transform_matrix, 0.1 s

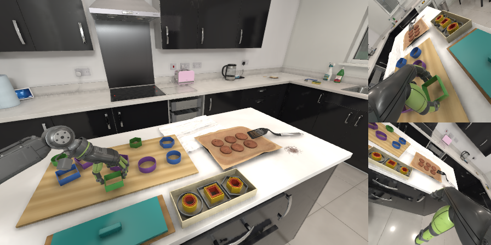R 448 -229 1198, 0 0 -100, 76 65 0, 96, tips 15 -12 123, 21 106 124, 4 106 125, -13 107 122, -28 104 102. L 314 482 1004, 0 0 -100, -86 52 0, 55, tips 15 -13 124, 24 -83 125, 7 -83 125, -10 -40 63, -21 -39 57. Base. Camera 99 49 1440, 76 46 -46, 52 -86 0
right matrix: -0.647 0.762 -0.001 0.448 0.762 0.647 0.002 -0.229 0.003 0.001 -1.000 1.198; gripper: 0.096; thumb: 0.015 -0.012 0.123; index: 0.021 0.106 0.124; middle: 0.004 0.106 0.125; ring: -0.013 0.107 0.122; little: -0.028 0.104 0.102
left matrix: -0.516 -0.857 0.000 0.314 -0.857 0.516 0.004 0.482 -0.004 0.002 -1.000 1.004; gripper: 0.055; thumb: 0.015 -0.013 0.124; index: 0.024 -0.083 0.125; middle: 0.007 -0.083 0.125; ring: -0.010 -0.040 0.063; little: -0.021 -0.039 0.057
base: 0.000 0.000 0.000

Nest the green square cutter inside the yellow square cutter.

right matrix: -0.647 0.762 -0.001 0.448 0.762 0.647 0.004 -0.229 0.004 0.002 -1.000 1.198
left matrix: -0.516 -0.857 0.000 0.323 -0.857 0.516 0.004 0.463 -0.004 0.002 -1.000 1.034; gripper: 0.040; thumb: 0.016 -0.021 0.123; index: 0.023 -0.077 0.125; middle: 0.006 -0.079 0.124; ring: -0.010 -0.040 0.061; little: -0.020 -0.039 0.055
